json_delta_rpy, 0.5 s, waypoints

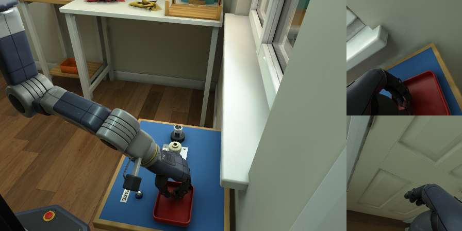R 533 -162 1025, 0 0 -100, 100 0 0, 96, tips 15 -12 123, 21 106 124, 4 106 125, -13 107 122, -28 104 102. L 510 255 786, 0 0 -100, -82 -57 0, 7, tips 15 -36 124, 24 -58 125, 6 -57 125, -10 -43 56, -22 -42 51. Base. Camera 674 -67 1325, -37 69 -62, 87 49 3

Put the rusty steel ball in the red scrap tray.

{"right": {"position": {"x": 0.1, "y": 0.5, "z": 0.2}, "rotation": {"roll": 0.0, "pitch": -0.1, "yaw": 0.0}}, "left": {"position": {"x": 0.0, "y": 0.0, "z": -6.0}, "grip": 0.00, "thumb": {"thumb_x": 0.1, "thumb_y": -10.2, "thumb_z": -3.4}, "index": {"index_x": -1.4, "index_y": 6.8, "index_z": -2.3}, "middle": {"middle_x": 0.2, "middle_y": 6.2, "middle_z": -2.9}, "ring": {"ring_x": -0.1, "ring_y": 0.4, "ring_z": 0.2}, "little": {"little_x": 0.4, "little_y": 0.2, "little_z": 0.3}}, "base": {"forward": 0.1, "left": 0.0, "turn_left": 0.0}}
